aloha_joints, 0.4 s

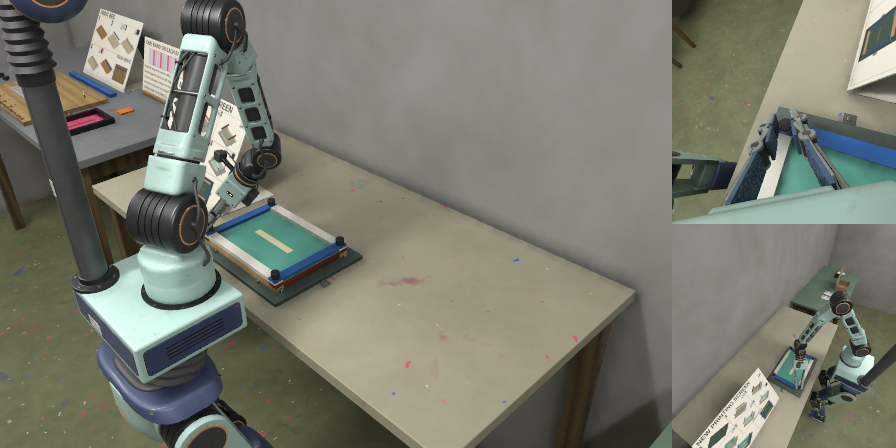R joints -23 31 2 129 63 44 -151, 273 314 76, -32 56 -77, 87 50 0, 19. Torso joints 393. Base. Camera -372 -919 879, 56 65 -52, 74 -67 -4
[-0.403, 0.548, 0.044, 2.246, 1.102, 0.774, -2.633, 0.14, 0.393, 0.000, 0.000, 0.000]

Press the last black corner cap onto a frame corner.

[-0.398, 0.575, 0.051, 2.242, 1.119, 0.758, -2.657, 0.00, 0.393, 0.000, 0.000, 0.000]
